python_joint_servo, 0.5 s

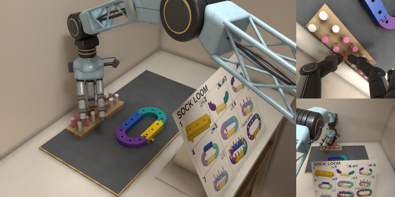R joints 16 72 6 47 -2 68 -147, 923 -193 75, -9 8 -99, -69 71 12, 9, tips 0 -18 175, 30 118 162, 0 14 177, -30 117 163. Torso joints 554. Base. Camera 205 522 823, 45 -67 -59, -82 -57 2
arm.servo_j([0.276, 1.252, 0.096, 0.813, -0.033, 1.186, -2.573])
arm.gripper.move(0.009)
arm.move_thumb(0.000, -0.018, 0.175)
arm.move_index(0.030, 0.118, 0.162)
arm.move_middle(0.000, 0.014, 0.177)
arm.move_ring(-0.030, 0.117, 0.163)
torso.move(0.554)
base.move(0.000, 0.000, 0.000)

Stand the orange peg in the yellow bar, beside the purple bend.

arm.servo_j([0.294, 1.110, 0.100, 0.972, -0.027, 1.165, -2.538])
arm.gripper.move(0.000)
arm.move_thumb(0.000, -0.008, 0.172)
arm.move_index(0.030, 0.103, 0.173)
arm.move_middle(0.000, -0.001, 0.171)
arm.move_ring(-0.030, 0.102, 0.173)
